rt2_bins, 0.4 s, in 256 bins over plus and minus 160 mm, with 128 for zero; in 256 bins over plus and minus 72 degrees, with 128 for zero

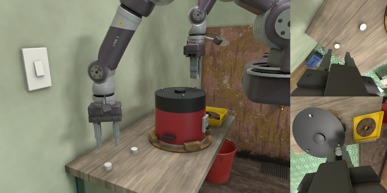R 343 -59 256, 0 -1 -100, 0 -100 1, 23. L 493 319 94, 0 -1 -100, -84 -55 1, 44. Base. Camera 58 804 402, 50 -83 -25, -86 -51 -3

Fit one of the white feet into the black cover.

0 128 128 128 128 128 128 252 130 132 99 128 128 125 137 128 128 128
